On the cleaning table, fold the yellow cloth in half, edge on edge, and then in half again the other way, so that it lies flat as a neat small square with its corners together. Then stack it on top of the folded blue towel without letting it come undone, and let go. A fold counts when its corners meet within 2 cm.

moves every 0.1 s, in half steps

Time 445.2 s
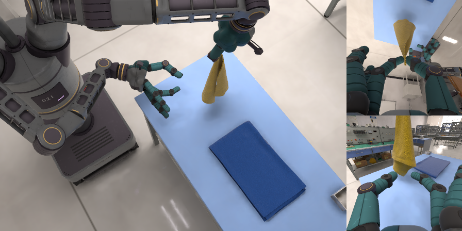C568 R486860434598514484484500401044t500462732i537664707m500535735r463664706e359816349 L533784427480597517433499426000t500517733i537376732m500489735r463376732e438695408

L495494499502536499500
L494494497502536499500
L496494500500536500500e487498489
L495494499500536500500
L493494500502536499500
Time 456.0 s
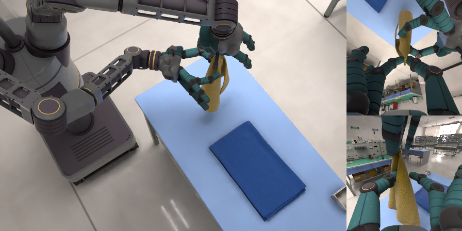C568 R529811422599504483483500401031t500469732i537664707m500529735r463663708e379766354 L532784426505597525402500521000t500517733i537376732m500489735r463376732e418675409

hold
hold
hold
hold
hold
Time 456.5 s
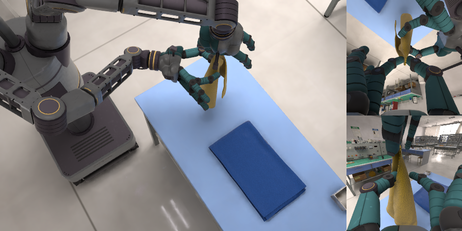C568 R529811422599504483483500401031t500469732i537664707m500529735r463663708e379766354 L532784426505597525402500521000t500517733i537376732m500489735r463376732e418675409

hold
hold
hold
hold
hold
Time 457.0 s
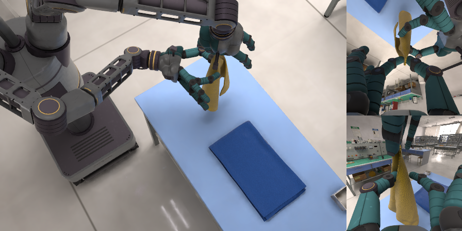C568 R529811422599504483483500401031t500469732i537664707m500529735r463663708e379766354 L532784426505597525402500521000t500517733i537376732m500489735r463376732e418675409

hold
hold
hold
hold
hold
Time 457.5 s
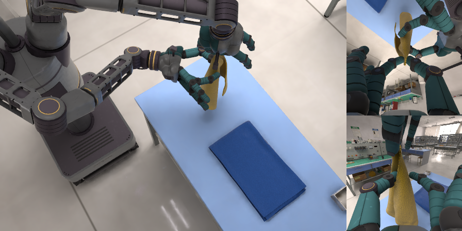C568 R529811422599504483483500401031t500469732i537664707m500529735r463663708e379766354 L532784426505597525402500521000t500517733i537376732m500489735r463376732e418675409

hold
hold
hold
hold
hold
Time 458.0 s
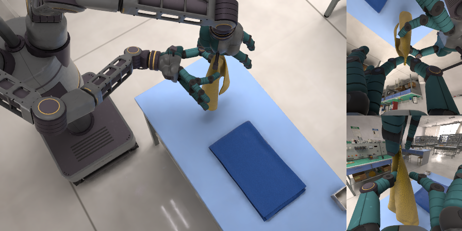C568 R529811422599504483483500401031t500469732i537664707m500529735r463663708e379766354 L532784426505597525402500521000t500517733i537376732m500489735r463376732e418675409

hold
hold
hold
hold
hold
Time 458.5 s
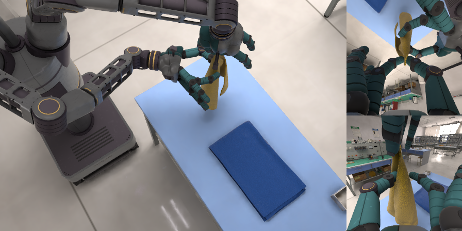C568 R529811422599504483483500401031t500469732i537664707m500529735r463663708e379766354 L532784426505597525402500521000t500517733i537376732m500489735r463376732e418675409

hold
hold
hold
hold
hold
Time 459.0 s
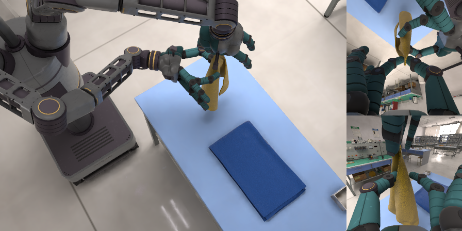C568 R529811422599504483483500401031t500469732i537664707m500529735r463663708e379766354 L532784426505597525402500521000t500517733i537376732m500489735r463376732e418675409

hold
hold
hold
hold
hold
